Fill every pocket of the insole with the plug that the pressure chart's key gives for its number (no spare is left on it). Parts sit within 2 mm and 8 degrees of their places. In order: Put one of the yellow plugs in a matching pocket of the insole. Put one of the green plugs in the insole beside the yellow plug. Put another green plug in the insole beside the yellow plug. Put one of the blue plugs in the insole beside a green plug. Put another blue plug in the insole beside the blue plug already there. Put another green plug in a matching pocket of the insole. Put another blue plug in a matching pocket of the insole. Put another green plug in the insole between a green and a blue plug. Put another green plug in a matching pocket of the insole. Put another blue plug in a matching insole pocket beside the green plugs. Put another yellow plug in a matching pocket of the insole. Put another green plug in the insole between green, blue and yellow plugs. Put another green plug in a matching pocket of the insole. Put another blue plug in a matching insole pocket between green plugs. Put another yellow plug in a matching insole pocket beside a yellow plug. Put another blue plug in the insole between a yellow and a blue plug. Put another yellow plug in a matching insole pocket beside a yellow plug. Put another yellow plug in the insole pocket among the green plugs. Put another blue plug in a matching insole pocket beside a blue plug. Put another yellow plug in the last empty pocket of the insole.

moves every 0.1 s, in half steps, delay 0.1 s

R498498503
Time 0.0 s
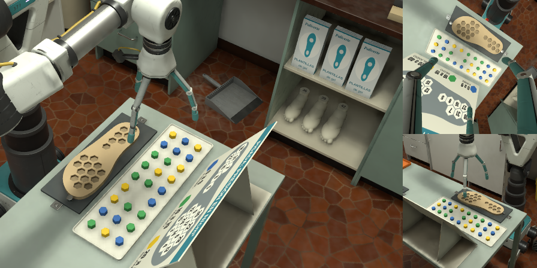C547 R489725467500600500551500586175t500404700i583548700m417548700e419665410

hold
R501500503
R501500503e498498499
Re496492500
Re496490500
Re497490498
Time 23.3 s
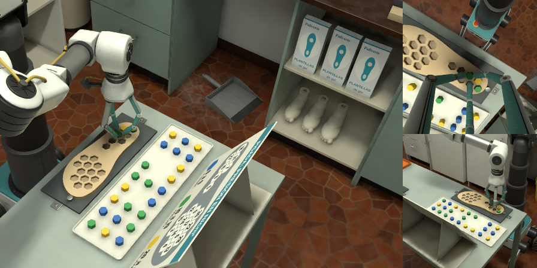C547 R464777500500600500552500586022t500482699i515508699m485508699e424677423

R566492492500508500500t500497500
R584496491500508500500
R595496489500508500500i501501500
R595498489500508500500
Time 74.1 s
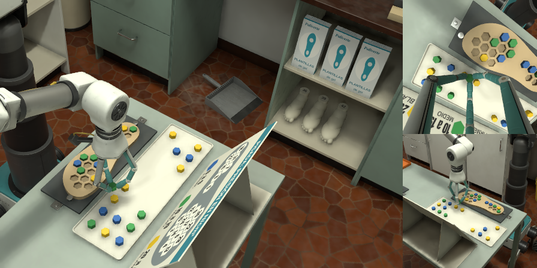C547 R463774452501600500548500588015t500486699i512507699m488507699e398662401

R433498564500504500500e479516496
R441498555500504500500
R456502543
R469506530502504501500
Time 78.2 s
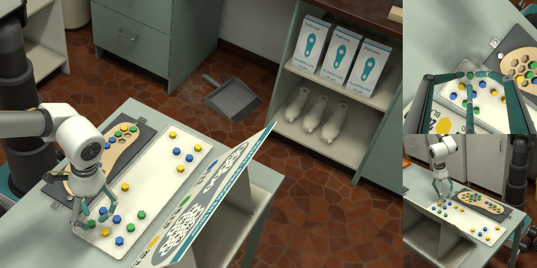C547 R455779426500600500539500592030t500479700i519511699m481511699e381659396

R501508503t500505500i496498500m504498500
Rt500505500m504498500
Rt500505500i497498500m504498500
Rt500501500i501500500m500499500
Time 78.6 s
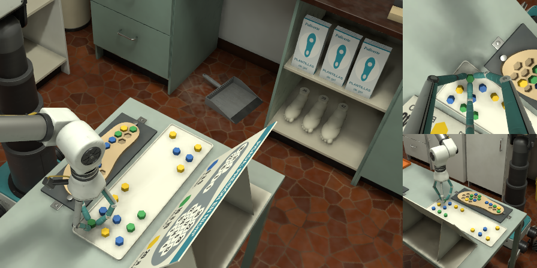C547 R454782426500600500537500593018t500486700i514508699m486508699e382661396

Rt500504498i495497498m505496498
Rt500508497i490494496m510494496
R499496502
R499488502
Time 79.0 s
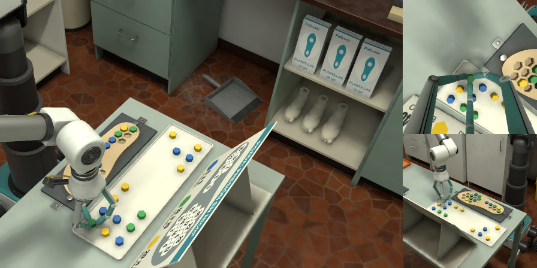C547 R454782426500600500537500593015t500488699i513508699m487508699e382661396

R498480503
R495470511499502502500
R491464522499504502500
R480468542500508500500
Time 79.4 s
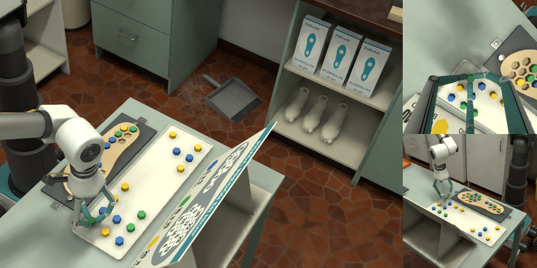C547 R454779427500600500537500593015t500488699i513508699m488508699e381659396

R472476563500510500500
R462486582500510500500e497504501
R457494594500510500500
R458498592500512500500
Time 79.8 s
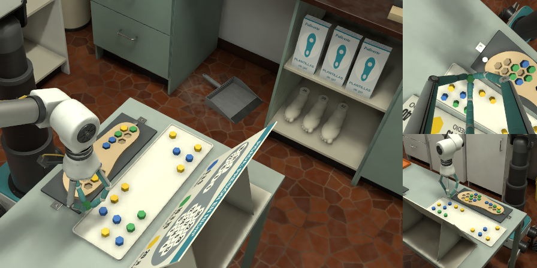C547 R450774436500600500542500591015t500488699i513508699m488508699e380659396

R463500581500512500500
R473502561500510500500
R480504542500508500500
R489504524502506501500
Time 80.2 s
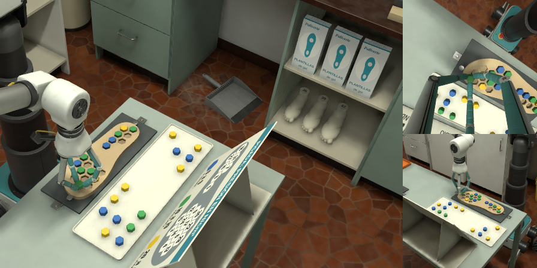C547 R443775451500600500548500587015t500488699i513508699m488508699e381663397

hold
hold
hold
R499504502
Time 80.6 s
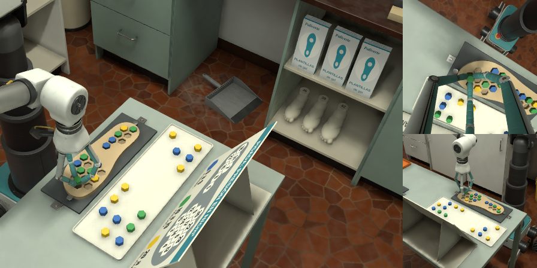C547 R442776454500600500551500586015t500488699i513508699m488508699e382664397

R498512499498502499500
R497516501
R499514502t500506498i491496497
hold
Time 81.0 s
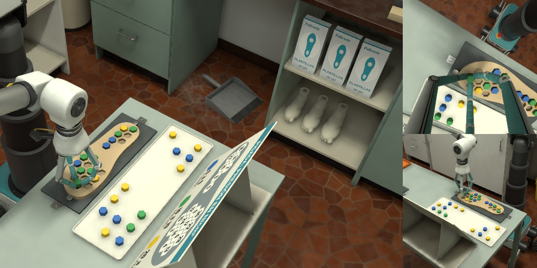C547 R441778453500600500552500586015t500488699i513508699m488508699e381665397

R501502503
hold
hold
Rt500503499i495498499m505497498
R499500502t500501500i500500501m500500501
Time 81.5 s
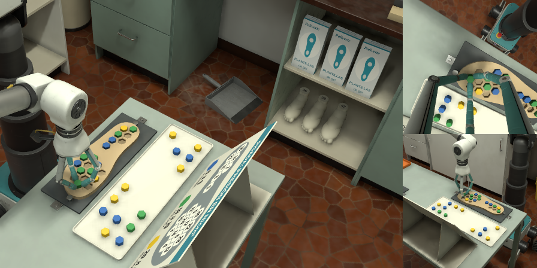C547 R441779453500600500552500586015t500488699i513508699m488508699e382666397

Rt500499500i501500500m499500500
R499498502t500498500i501501500m499501500
R502488501500502500500t500498499i502501499m498501499
R509478496500504500500t500497500i502502500m497501500
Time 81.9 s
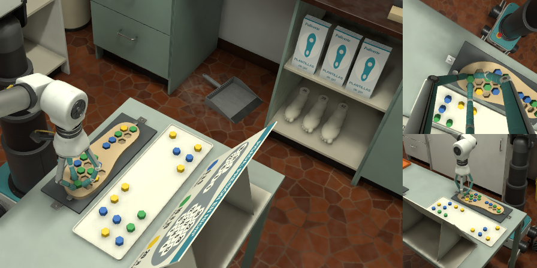C547 R441779453500600500552500586019t500486699i514509699m486509700e382666397

R523476486500508500500t500493500i505503500m495503500
R536484473500512500500i504502500
R554492456500514500500t500495500e521480501
R571496443500514500500m499500500e527482503
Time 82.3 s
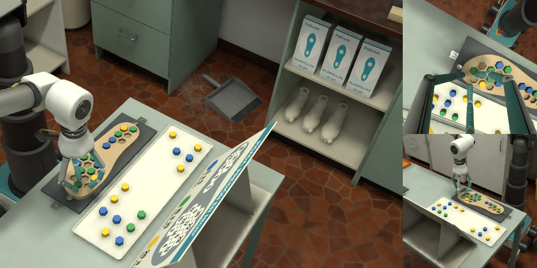C547 R446776450500600500556500583030t500479699i519512699m482511699e382664397

R580496437500514500500
R580498437498514499500
R574500443498514499500
R564504451498514499500
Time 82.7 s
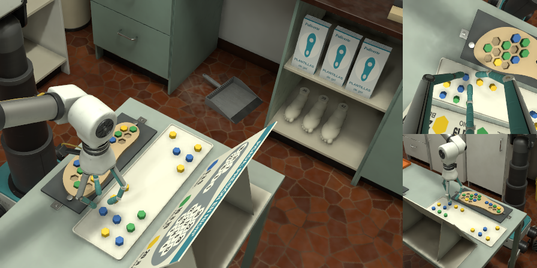C547 R460776438500600500564500577032t500478699i519512699m481511699e388662398

R547510463500514500500
R532512475500510500500
R516508486498506499500
hold
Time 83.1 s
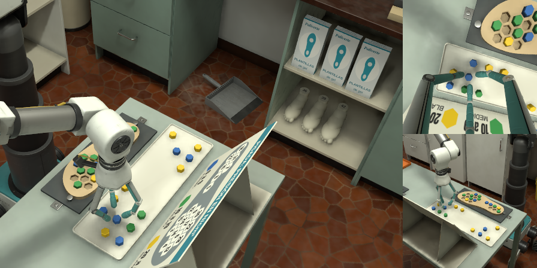C547 R469778431500600500569500572032t500478699i519512699m481511699e393663400

hold
hold
R498514503500504500500t500502500i499499500m502499500
R498528503500506500500t500504500i497498500m504498500e508510505
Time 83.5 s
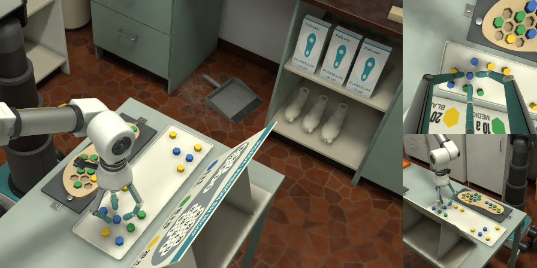C547 R470778430500600500570500572032t500478699i519512699m481511699e394663400

Rm504498500e507508504
Rt500504500i497498500m504497500
Rt500504500i497498500m504497500
Rt500504500i497498500m504497500
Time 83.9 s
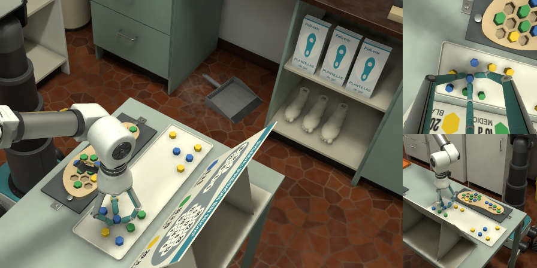C547 R469782430500600500572500570022t500483699i516509699m486508699e395664401

R501496503t500504500i497498500m504498500
Rt500504500i497498500m504498500
Rt500501499m503498498
Rt500505498i492495497m508495496
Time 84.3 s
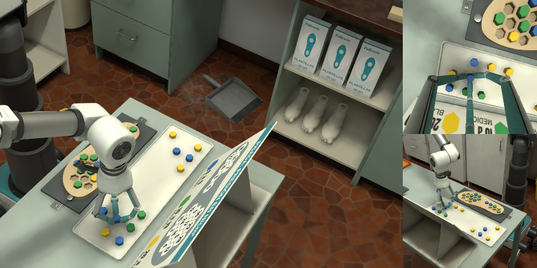C547 R469782430500600500572500570016t500486700i514508700m488507700e395664401

R499490502t500506497i490495496m510494496
R498482503t500507498i491495496m509495497
R491470511500498500500i492496497
R481464519500494500500
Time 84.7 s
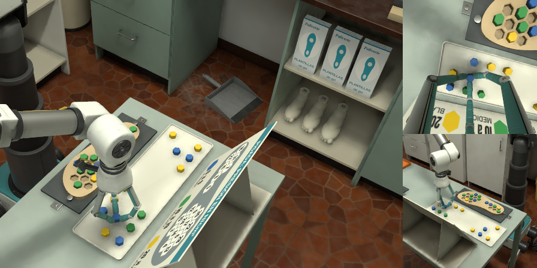C547 R469780431500600500571500570015t500486699i513508699m489506699e394664401

R464466534500490500500
R448474548500486500500
R433486564499484502500
R422494574499484502500e468504491
